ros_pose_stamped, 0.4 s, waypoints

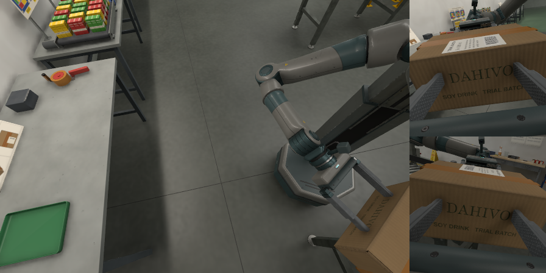R 529 -232 285, 49 86 -18, 87 -49 0, 128. L 636 -47 284, -49 -85 -18, -87 49 0, 128. Base. Camera 737 -643 840, -43 -21 -88, -35 94 -5
right_pose: {position: {x: 0.5286, y: -0.2318, z: 0.2854}, orientation: {x: -0.663, y: -0.386, z: -0.554, w: 0.322}}
right_gripper: {position: 0.1280}
left_pose: {position: {x: 0.6360, y: -0.0466, z: 0.2839}, orientation: {x: 0.387, y: -0.664, z: 0.321, w: 0.553}}
left_gripper: {position: 0.1276}
base: {forward: 0.0000, left: 0.0000, turn_left: 0.000}

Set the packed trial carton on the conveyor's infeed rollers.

right_pose: {position: {x: 0.5323, y: -0.2223, z: 0.2879}, orientation: {x: -0.660, y: -0.386, z: -0.556, w: 0.326}}
left_pose: {position: {x: 0.6253, y: -0.0628, z: 0.2873}, orientation: {x: 0.378, y: -0.666, z: 0.320, w: 0.558}}
base: {forward: 0.0044, left: 0.0058, turn_left: 0.023}
